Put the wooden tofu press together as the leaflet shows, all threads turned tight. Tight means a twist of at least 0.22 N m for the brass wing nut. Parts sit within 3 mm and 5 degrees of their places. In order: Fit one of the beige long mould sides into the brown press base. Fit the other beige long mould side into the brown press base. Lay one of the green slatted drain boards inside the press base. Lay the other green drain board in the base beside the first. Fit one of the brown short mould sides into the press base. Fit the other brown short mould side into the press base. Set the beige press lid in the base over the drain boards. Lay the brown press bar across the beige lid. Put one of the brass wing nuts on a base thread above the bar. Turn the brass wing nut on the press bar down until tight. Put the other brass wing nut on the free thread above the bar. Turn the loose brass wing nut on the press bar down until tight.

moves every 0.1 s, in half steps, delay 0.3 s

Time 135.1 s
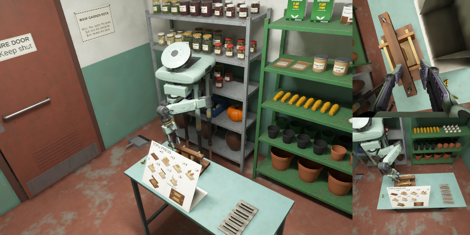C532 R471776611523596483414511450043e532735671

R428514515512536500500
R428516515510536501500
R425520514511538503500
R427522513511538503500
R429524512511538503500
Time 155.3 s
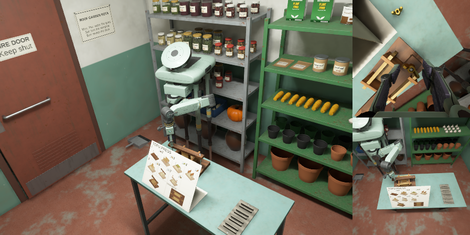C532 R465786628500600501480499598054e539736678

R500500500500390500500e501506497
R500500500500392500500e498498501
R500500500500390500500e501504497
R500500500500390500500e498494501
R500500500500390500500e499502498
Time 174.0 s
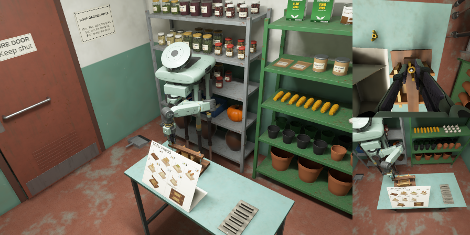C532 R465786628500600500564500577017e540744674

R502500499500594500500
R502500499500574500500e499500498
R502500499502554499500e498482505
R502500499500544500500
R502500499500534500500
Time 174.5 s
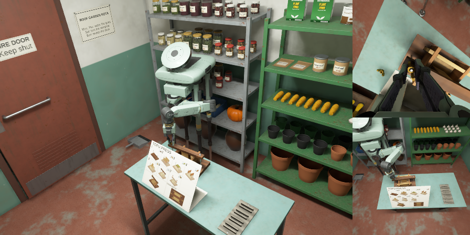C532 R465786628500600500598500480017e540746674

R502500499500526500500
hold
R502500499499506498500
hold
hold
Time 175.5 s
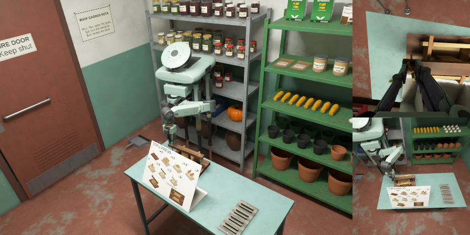C532 R465786628500600500582500443020e540745674

hold
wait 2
R500474500
R497448499500498500500
R483436498499488498500e476454497
R464442497499476498500
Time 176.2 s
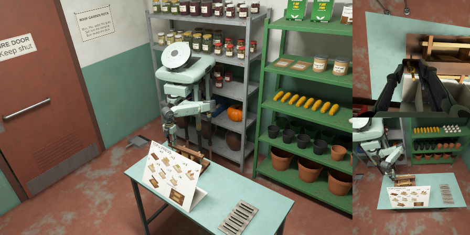C532 R465786628500600500582500443036e540745674

R444464494496468497500
R430484493495464498500
R424506491495462498500
R426518491493462499500
R431528488493464499500e451504461
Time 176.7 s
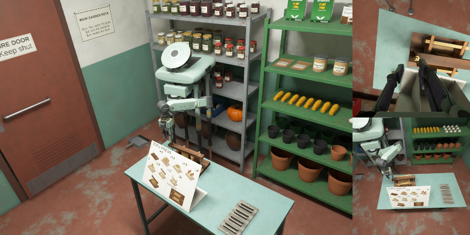C532 R460774627501600499588498453036e533735672

R433534487494464501500e453516457
R436544483494464501500e453514460
R442548482494464501500e456520462
R450554480494464501500e460536460
R455560477494462501500e463536466
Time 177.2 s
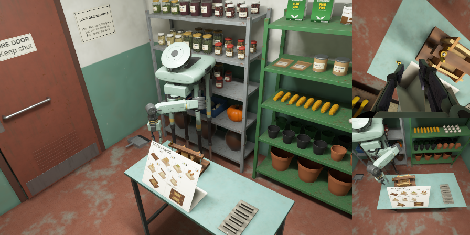C532 R439778624504600495599495488036e519732662

R466564475492464502500
R475566475492464502500
R485570472492464502500
R492570470492466502500
R502562471492472502500
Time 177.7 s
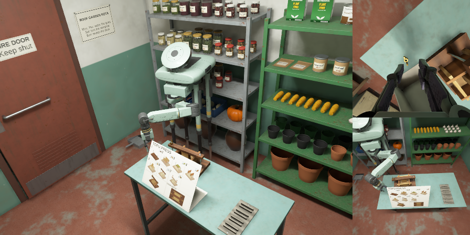C532 R427791620506599492598495519036e508739653

R507552476494478501500
R507532487
hold
hold
R500498500
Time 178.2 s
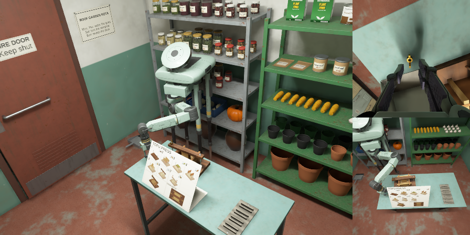C532 R425809612508599487588499548036e505744650

R499502498
R495520498
R493540499499500503500
R493552499
R497548499
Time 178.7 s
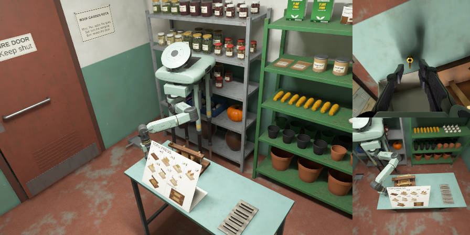C532 R425811611508599486587499549036e505745650

R500526500500500500500
hold
R500500500
hold
R500500500500500500464
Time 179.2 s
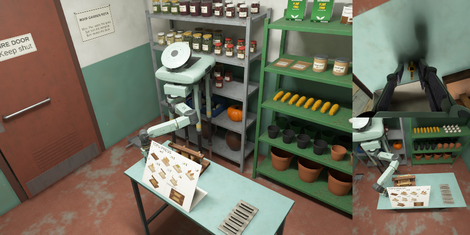C532 R424821611507599486587500549036e505750648

hold
hold
hold
hold
hold
hold
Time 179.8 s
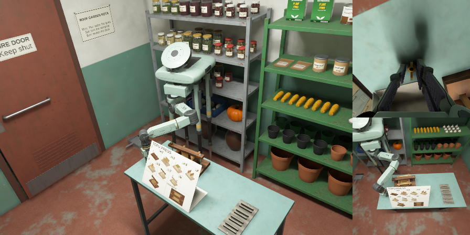C532 R424821611507599486587500549022e505750648

hold
hold
hold
R493472508501492502500
R487446518499484503500
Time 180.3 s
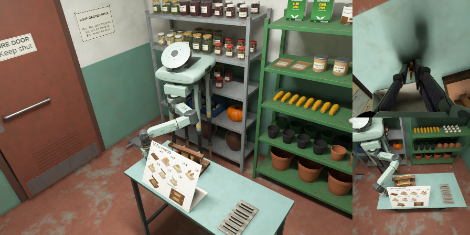C532 R424821611507599486587500549017e505750648

R484440525500476504500
R486452524501468506500
R489456522501462506500
R492454523501462506500
R498452522503462505500
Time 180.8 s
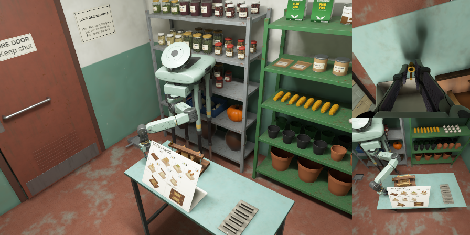C532 R422812615507599487580502560017e504746649

R503452519503462505500
R510452515501462506500e515498506
R516454512500464504500e518508504
R522456506503462505500
R527458503503462505500
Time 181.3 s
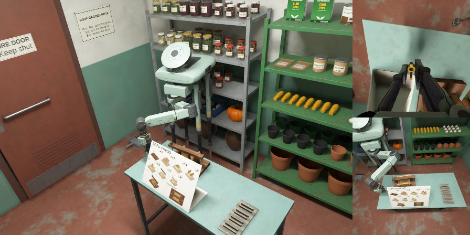C532 R421800620505599490554505584017e504739652

R532460500502462504500
R537464498502462504500
R538468495502462504500
R542472493502462504500
R545476491502462504500
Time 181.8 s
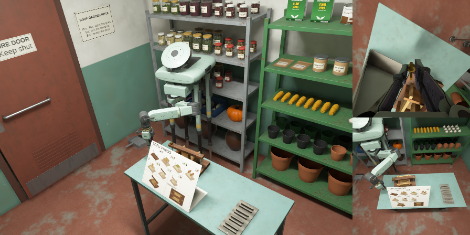C532 R428788621503600493522506597017e510737655

R546478488502462504500
R548480487504462503500
R545482487504462503500
R544484485504462503500e525516509
R546484484504462503500e526524506
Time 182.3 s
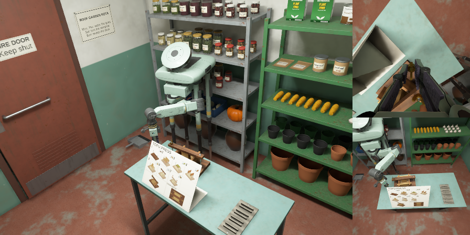C532 R439781619502600496487504599017e518733661

R549488485503464501500e525512512
R549488485503462501500e521496518
R546490484503462501500
R546492484503462501500
R548492483503462501500
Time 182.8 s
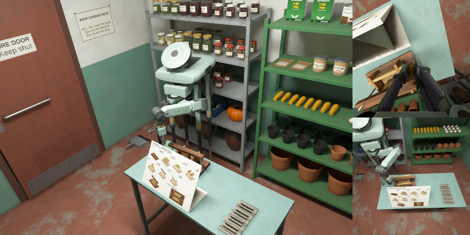C532 R452778615500600499454501589017e524735664

R549492482503462501500
R548492480504462503500
R547494481504462500500
R547496481504462500500
R547496481504464500500
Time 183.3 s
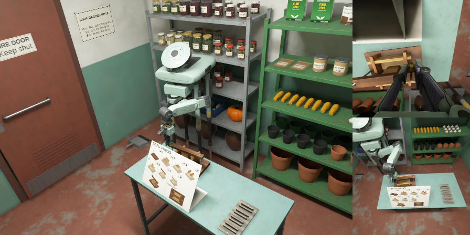C532 R463775611499600502429498570017e529733669

R549496482504462500500
R549496482504462500500
R547498481504462498500e507504505
R547500481504462498500e510520497
R548500480504462498500e510520497
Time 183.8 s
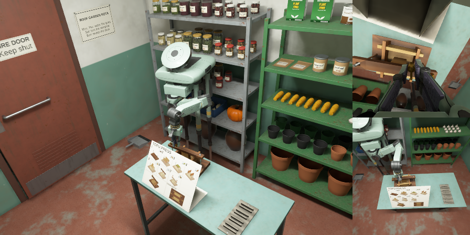C532 R477774605496600506408495538017e532732672

R548500480504462500500
R548500480504462500500
R548502480505462497500
R547502481505462497500
R547502481505464497500
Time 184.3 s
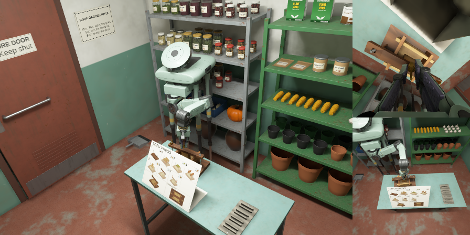C532 R489774600494600508400494504017e534735672

R547502481505464497500
R547504481505462497500
R545506482505462497500
R548508483505464497500
R548510483503474496500e494500494
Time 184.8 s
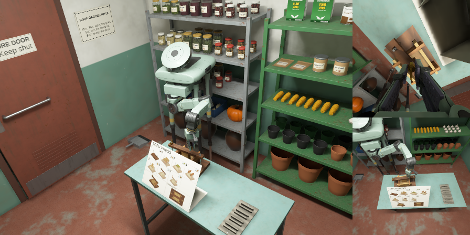C532 R502775595493599511405497470017e533735672

R546512484501484497500e494498494
R531508490502492499500
hold
hold
R498500501499500498500
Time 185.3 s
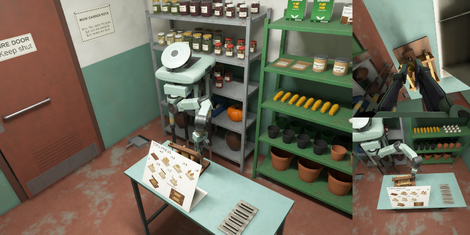C532 R514777591492599513415500448017e532736670

hold
hold
R499508498
R496518497501500502500
R497520499
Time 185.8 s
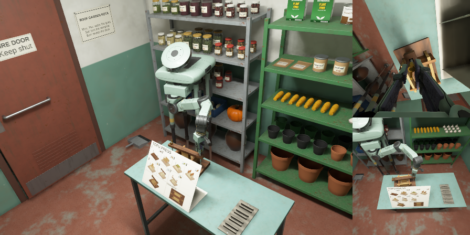C532 R514777591492599513415501447017e532736670

R500516500
R500512500
R500514500
R500516500
R499520498
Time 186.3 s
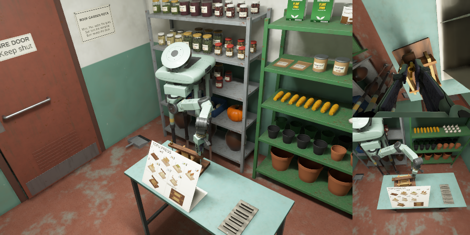C532 R514781590492599514415500447017e532737670

R500512500
hold
hold
R499502498500500500513
hold
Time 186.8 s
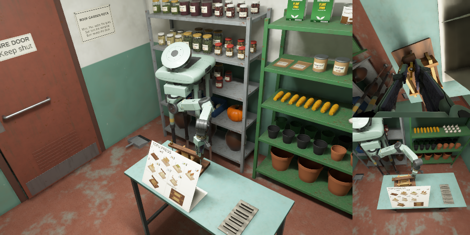C532 R514784590492599514415500447017e533739670

hold
hold
R501500502
hold
R500500500495500498500
R498500501487500493500
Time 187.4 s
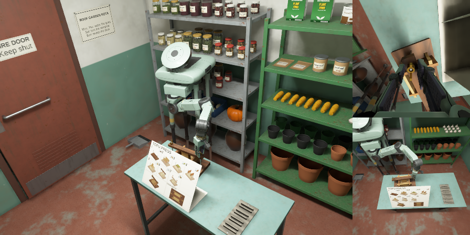C532 R514785590492599514415500447030e533739670

R499498503483500489500
R499498503483500489500
R499500503486500492500
hold
hold
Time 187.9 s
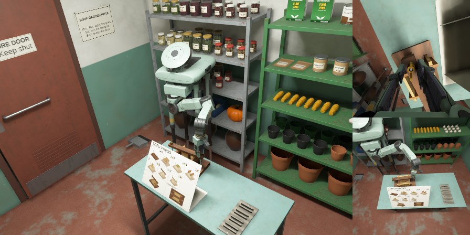C532 R514785591496600506415500447030e536737674

hold
R500500500501500502470
R500500500
R500500500500500500500
hold
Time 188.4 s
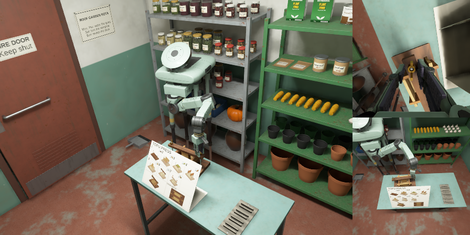C532 R514785591500600500415500447030e538735677

R500500500
hold
hold
hold
hold
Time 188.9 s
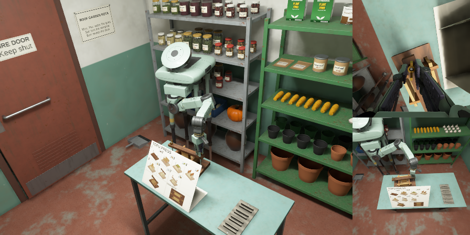C532 R514785591500600500415500447017e538735677

hold
R500502500
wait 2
R500502500500546500500
R500502500500592500500
R500502500500616500500
R500502500498614501500
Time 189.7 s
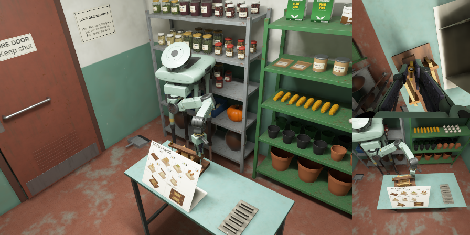C532 R514785591500600500415500447016e538735677

R500504500498616501500
R500504500500618500500
R500504500500618500500
R500504500500616500500
R500504500500616500500
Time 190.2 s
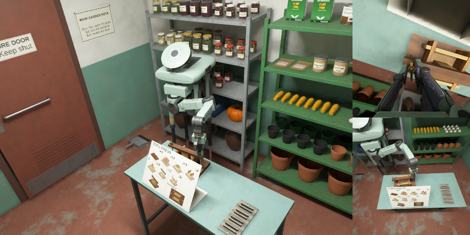C532 R514785591500600500411500546016e540740676

R500504500500618500500
R501504502500616500500
R501504502500616500500
R501504502500616500500
R501504502500618500500e502498504
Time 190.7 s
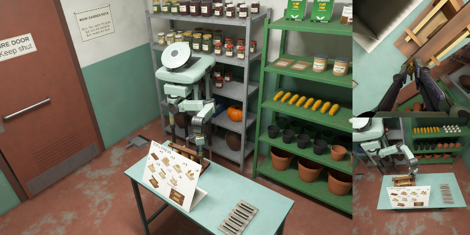C532 R514785591500600500486500599016e540745675

R501504502500616500500e500490504
R501504502500616500500
R501504502500618500500
R501504502500612500500
R501504502500584500500
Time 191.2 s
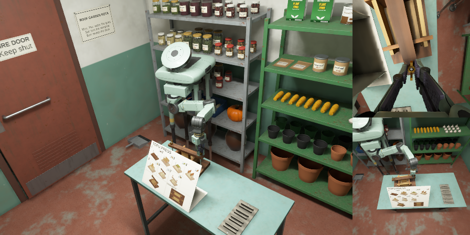C532 R514785591500600500584500554016e541745674

R503504501500556500514
R503502501500526500500
hold
R500498500
hold
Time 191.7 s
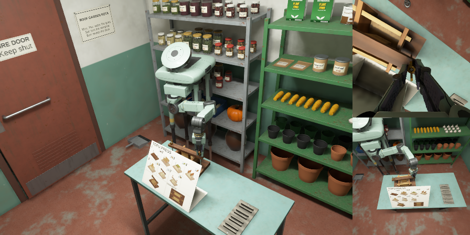C532 R514785591500600500599500484019e541748674

hold
R500498500500456500524
R500498500500412500500
R500498500500390500500
R500500500500390500500
R500500500500392500500
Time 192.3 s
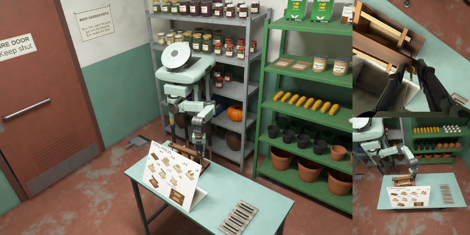C532 R514785591500600500600500491031e541748674

R500500500500392500500
R500498500501388502500
R500500500501390502500
R500500500500388500500
R500500500500390500500
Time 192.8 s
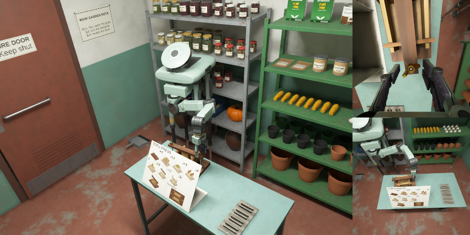C532 R514785591500600500562500579055e540744675

R500500500502390499500e494476506
R500500500500390500500
R500500500500392500500
R500500500500390500500
R500498500500390500500
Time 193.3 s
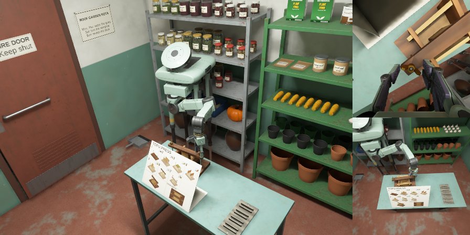C532 R514785591499600500467499594054e540740676

R500500500500390500500e498498501
R500500500500388500500
R500502500500392500500e497496499
R498498501500392500500e503506496
R500500500501390502500
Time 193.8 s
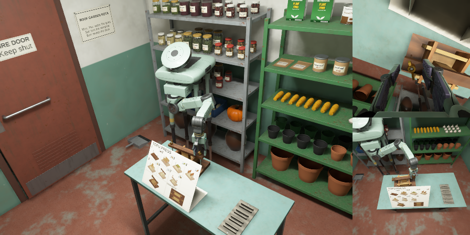C532 R514785591500600500403500523054e538736677

R500502500501390502500
R500500500502392499500e501504497
R500498500502388499500
R500502500500388500500
R500500500500390500500e499500498
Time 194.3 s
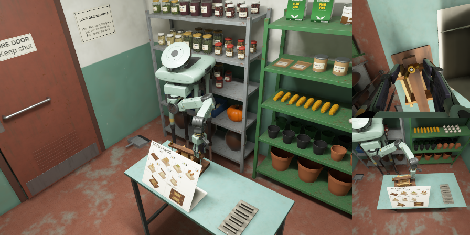C532 R514785591499600500426499432054e538735677

R500498500500390500500e503510496
R500502500502390499500
R500500500502390499500e498498501
R498498501500390500500e502504499
R500500500500400500500
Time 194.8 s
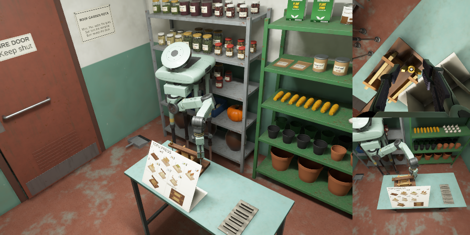C532 R514785591499600500517500402054e539736677

R500500500500436500500
R500500500500474500500
hold
R502500499500500500460
R500500500500500500460
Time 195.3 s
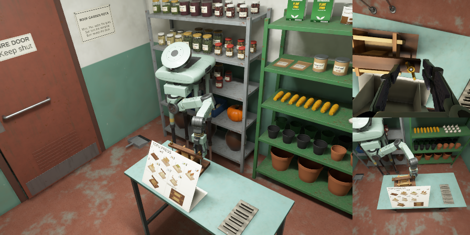C532 R514785591500600500585500447054e538735677

R500500500500500500460
R500500500500502500460
R500500500500502500462
hold
hold
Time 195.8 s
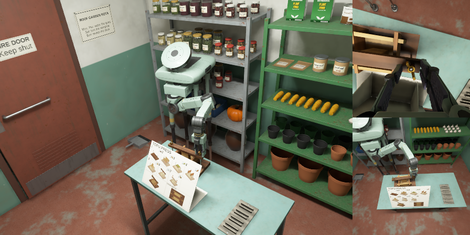C532 R514785591500600500588500452039e538735677

hold
hold
hold
hold
hold
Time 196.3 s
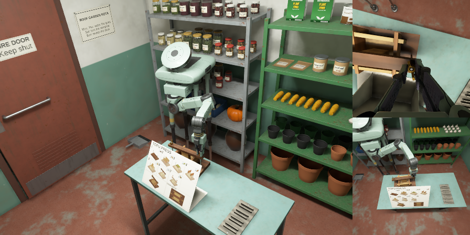C532 R514785591500600500587500451017e538735677

R502500499500546500500
R502500499500592500500
R502500499500614500500
R502500499498614501500
R502500499498616501500
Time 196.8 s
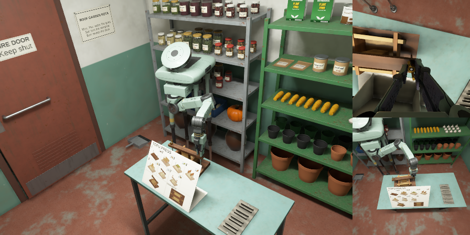C532 R514785591500600500581501442017e538736677

R500500500500614500500
R500500500500616500500
R500500500498614501500
R500500500498614501500
R500500500498618501500
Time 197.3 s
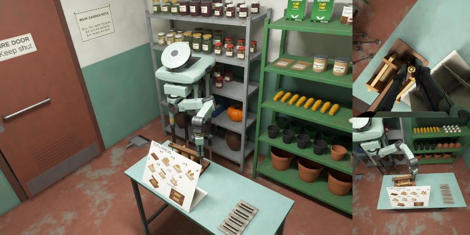C532 R514785591500600500501500400017e540740676

R500500500498618501500
R500500500500616500500
R500500500500614500500
R500500500499614503500
R500500500501618502500e499498503
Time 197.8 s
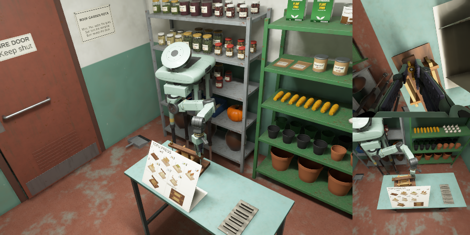C532 R514785591500600500409500458017e540744675

R500500500500614500500
R500500500498614501500
R501500502500616500500
R501500502500616500500e499492503
R501500502501614502500
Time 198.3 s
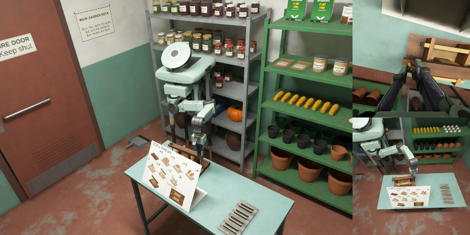C532 R514785591500600500417500556017e540746674

R501500502500618500500
R501500502500614500500
R501500502500616500500e501504497
R501500502500614500500e499488503
R501500502500618500500
